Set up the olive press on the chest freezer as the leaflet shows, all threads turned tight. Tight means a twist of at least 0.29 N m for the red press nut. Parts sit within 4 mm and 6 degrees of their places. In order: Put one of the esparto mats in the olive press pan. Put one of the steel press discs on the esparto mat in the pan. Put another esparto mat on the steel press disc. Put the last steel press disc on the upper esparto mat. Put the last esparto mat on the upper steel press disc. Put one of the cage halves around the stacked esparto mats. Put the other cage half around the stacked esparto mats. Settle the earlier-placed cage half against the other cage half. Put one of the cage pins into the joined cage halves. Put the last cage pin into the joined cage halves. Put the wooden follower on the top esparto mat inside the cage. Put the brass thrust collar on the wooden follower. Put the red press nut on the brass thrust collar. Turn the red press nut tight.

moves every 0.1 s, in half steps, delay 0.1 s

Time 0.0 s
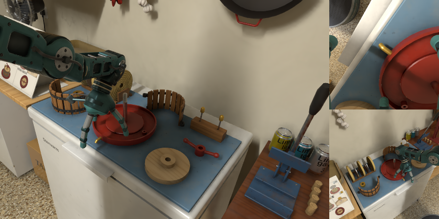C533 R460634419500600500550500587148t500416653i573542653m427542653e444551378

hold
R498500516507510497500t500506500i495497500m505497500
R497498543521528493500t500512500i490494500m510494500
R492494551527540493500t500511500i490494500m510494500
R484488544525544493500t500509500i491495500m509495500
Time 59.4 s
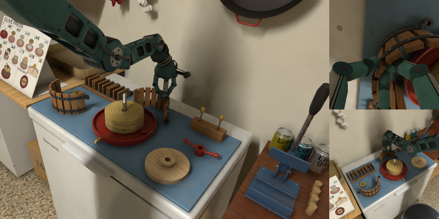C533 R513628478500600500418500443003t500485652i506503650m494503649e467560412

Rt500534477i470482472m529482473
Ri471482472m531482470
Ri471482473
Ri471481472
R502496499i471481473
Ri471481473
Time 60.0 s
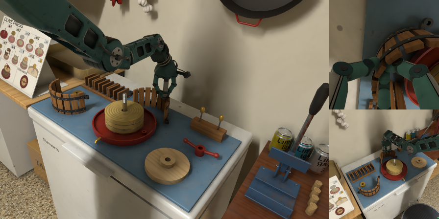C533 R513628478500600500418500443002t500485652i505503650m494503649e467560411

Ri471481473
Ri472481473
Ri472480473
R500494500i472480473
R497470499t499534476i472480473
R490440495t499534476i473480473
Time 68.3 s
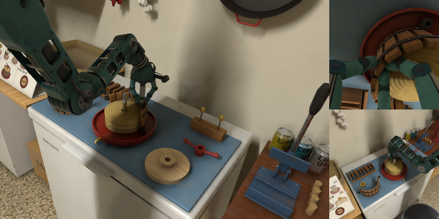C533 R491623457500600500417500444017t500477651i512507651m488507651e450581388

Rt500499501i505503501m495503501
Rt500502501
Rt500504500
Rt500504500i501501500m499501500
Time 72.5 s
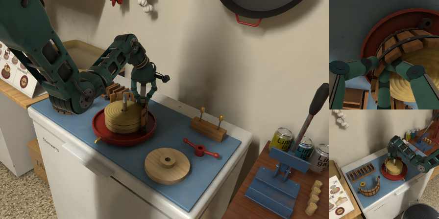C533 R492623457499600500417500444006t500482651i507504653m493504653e451581389

Rt500495499i505503499m495503499
Rt500490501i511507500m489506500
Ri511507500
Rt500496501
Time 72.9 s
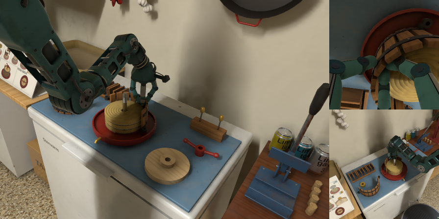C533 R492623457500600500417500444017t500476651i511507652m488507652e451581389

Rt500501501
Rt500503501m498501500
Rt500504501
Rt500504500
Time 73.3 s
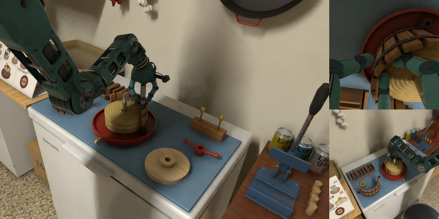C533 R492623457500600500417500444030t500473652i519511653m481511653e451581389

hold
R500494500
R500472500t500501500
R494448502t500498500i502501500m498501500
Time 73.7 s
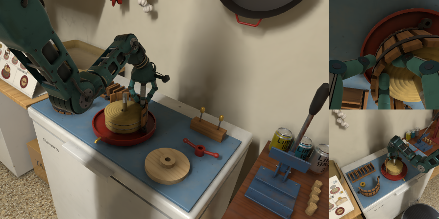C533 R492623457500600500417500444029t500477653i519511653m481511653e451581389

R472444511498498501500t500495500i504502500m496502500
R445454519496496499500
R415470529494494500500
R393486532494494502500
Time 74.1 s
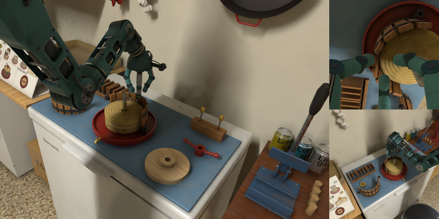C533 R486612459500600499418499442036t500473653i522513653m478513653e450579393

R383496528494494502500
R382500525496494501500
R382504518499494503500
R380506513501494502500
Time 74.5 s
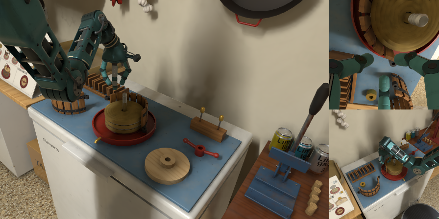C533 R461610465500600495421497439038t500472653i523513653m477513653e441578397

R381510508502494499500
R378512507502494499500
R380512504503496501500
R382510504503496501500
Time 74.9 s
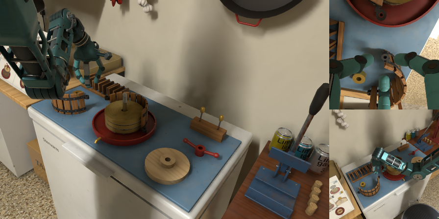C533 R435612467500600496424498435038t500472653i523513653m477513653e430578397

R381512502503494501500
R385512503504494501500
R406510500504496501500
R431508501502496499500
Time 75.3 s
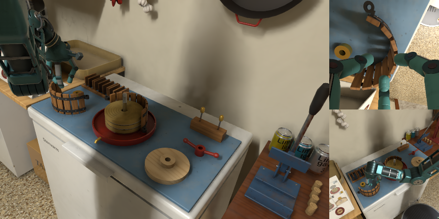C533 R409615468500600499426499432038t500472653i523513653m477513653e419576398

R463504501
hold
R500498500501500502500
hold
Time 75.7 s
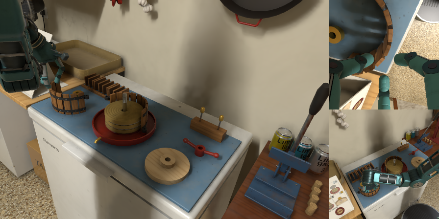C533 R400616468501600500428501431038t500472653i523513653m477513653e415574399

R502504499
R504518499
R506534500501500502500
R506538500
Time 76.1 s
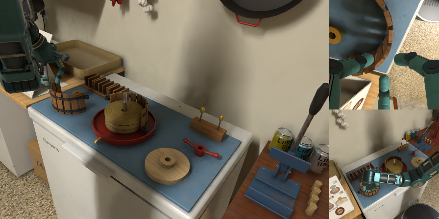C533 R400617468500600500428500431038t500472653i523513653m477513653e415575398

R504534499t500503500i497498500m503498500
R502530499t500505500i495497500m505497500
R500528500t500505500
R500516500t500505500i495497500m505497500
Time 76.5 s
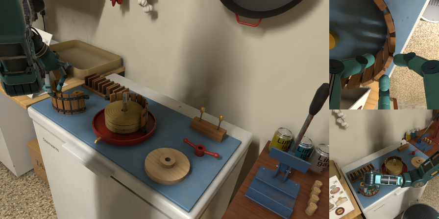C533 R401625468500600500428500431033t500475653i521512653m479512653e416576397

R500506500t500505500i495497500m501500500
Rt500505500i495497500
Rt500505500i500500499
Rt500505500
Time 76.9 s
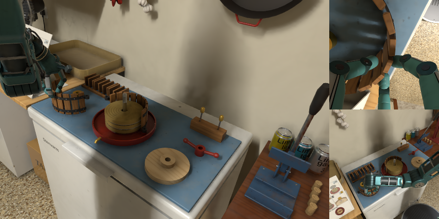C533 R401627468500600500428500431023t500481653i516509653m482511653e416576396

Rt500505500
Rt500505500
Rt500505500
Rt500505500
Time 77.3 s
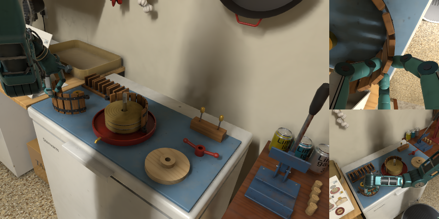C533 R401627468500600500428500431020t500487653i517510652m481511653e416576396

Rt500503498i497498499m505497498
Rt500514491i482490490m520489489
Rt500524482i469482477m533481476
Rt500530477i465480470m535480470
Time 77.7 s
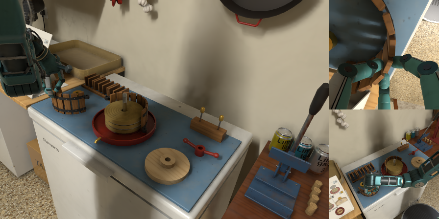C533 R401627468500600500428500431013t500490652i515508651m485509651e416576396

Rt500532476i471483476m529483476
Rt500533477i475485479m525485479
Rt500534476i477485480m523485480
Ri478484480m522485481
R501498502i478484480m522484481
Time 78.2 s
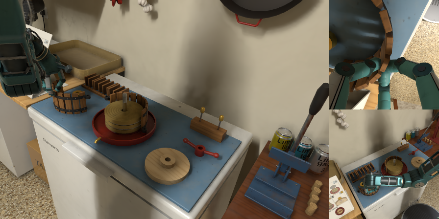C533 R401627468500600500428500431004t500487653i507504648m492505648e416576396

Ri479483480m521484481
Rt500535475i479483480m521483481
Ri479482480m521483481
Ri480482481m520482482
R505484496i480481481m520482482
R510458491i481481481m519482482
R525438473497500497500t500535474i481481481m519481482
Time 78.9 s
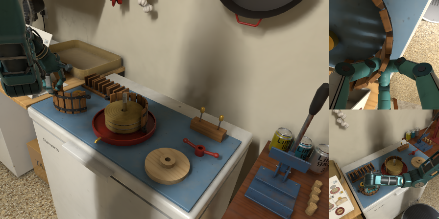C533 R401625468499600500428500431004t500487653i507504648m492505648e417576396

R547430450495502491500i481480481m518481482
R564432431494502489500t500536474i482480481m518481483
R575434424495500491500t500536473i482480481m517481483
R581444424496498493500i483480481m517481483
